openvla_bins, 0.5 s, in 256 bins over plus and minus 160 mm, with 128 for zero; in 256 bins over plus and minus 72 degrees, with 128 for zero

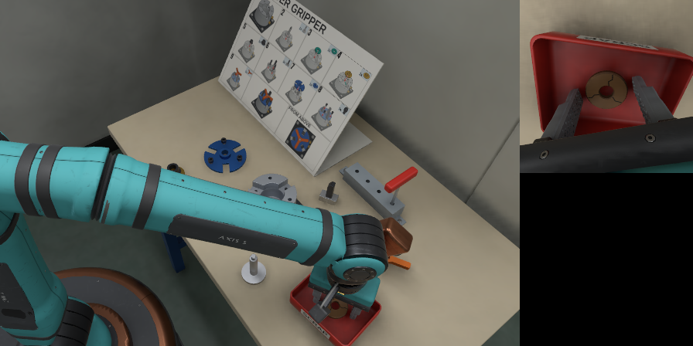R 144 249 850, -1 61 79, -91 -33 25, 62. Camera 840, 0 -62 -79

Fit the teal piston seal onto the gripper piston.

113 83 94 127 128 128 158
